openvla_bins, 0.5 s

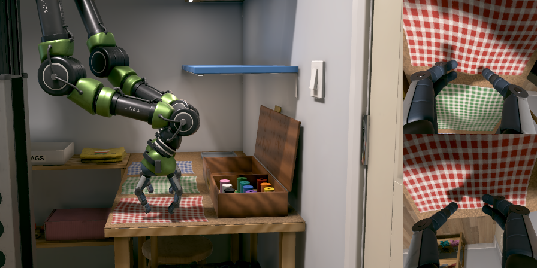R -110 192 1332, 1 99 14, 100 -2 6, 45, tips 0 -31 146, 12 30 146, -12 30 147. L -122 164 1538, 0 99 14, -100 1 -6, 45, tips 0 31 146, 12 -30 147, -12 -31 147. Base. Camera 410, -1 -99 -14

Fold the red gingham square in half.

128 138 129 128 128 128 91 128 128 128 128 128 128 128 128 128 130 138 130 128 128 128 91 128 128 128 128 128 128 128 128 128 128 128 128
